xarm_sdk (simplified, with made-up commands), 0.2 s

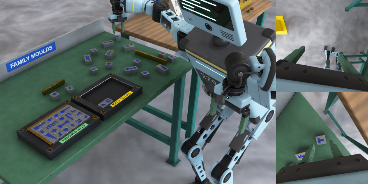R 89 -862 70, 0 0 -100, -97 23 0, 48. L 443 316 275, 0 0 -100, 0 -100 0, 110. Base. Camera 1199 830 997, -49 -66 -57, -80 60 0
right.set_servo_cartesian([89.2, -861.9, 69.6, 179.9, -0.1, -103.3])
right.set_gripper_position(374)
left.set_servo_cartesian([443.3, 315.5, 275.1, 180.0, -0.2, 0.1])
left.set_gripper_position(850)
base.move(0.0, 0.0, 0.0)

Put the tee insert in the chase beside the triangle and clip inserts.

right.set_servo_cartesian([89.4, -863.6, 69.4, 179.8, -0.5, -104.0])
left.set_servo_cartesian([443.2, 315.6, 275.1, 180.0, -0.2, 0.1])
base.move(0.0, -0.1, 0.0)
